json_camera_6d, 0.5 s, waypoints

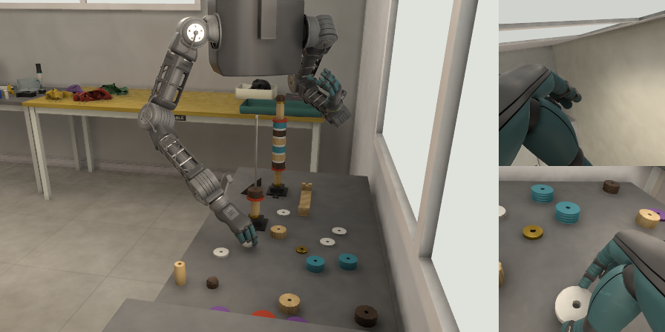R -3 230 1307, 29 79 54, 62 28 -73, 28, tips 15 16 124, 15 73 126, 7 44 68, -10 41 60. L 237 -316 1467, -77 -58 -28, -32 -4 95, 96, tips 15 12 123, 21 -106 124, 4 -106 125, -13 -107 122. Base. Camera 695, 1 -94 -34
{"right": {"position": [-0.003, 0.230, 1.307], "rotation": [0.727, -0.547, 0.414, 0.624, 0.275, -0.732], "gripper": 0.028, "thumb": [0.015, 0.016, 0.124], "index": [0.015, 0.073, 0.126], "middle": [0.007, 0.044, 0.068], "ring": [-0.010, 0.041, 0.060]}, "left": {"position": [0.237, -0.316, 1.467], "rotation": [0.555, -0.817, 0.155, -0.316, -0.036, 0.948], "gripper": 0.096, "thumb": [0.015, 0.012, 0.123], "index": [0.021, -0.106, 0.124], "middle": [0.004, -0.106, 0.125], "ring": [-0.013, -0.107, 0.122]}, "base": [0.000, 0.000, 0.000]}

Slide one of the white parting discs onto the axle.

{"right": {"position": [0.009, 0.032, 1.280], "rotation": [0.413, -0.637, 0.650, 0.896, 0.158, -0.414], "gripper": 0.013, "thumb": [0.015, 0.023, 0.123], "index": [0.015, 0.065, 0.125], "middle": [0.007, 0.044, 0.068], "ring": [-0.010, 0.041, 0.059]}, "left": {"position": [0.237, -0.316, 1.467], "rotation": [0.555, -0.817, 0.156, -0.316, -0.035, 0.948], "gripper": 0.096, "thumb": [0.015, 0.012, 0.123], "index": [0.021, -0.106, 0.124], "middle": [0.004, -0.106, 0.125], "ring": [-0.013, -0.107, 0.122]}, "base": [0.000, 0.000, 0.001]}
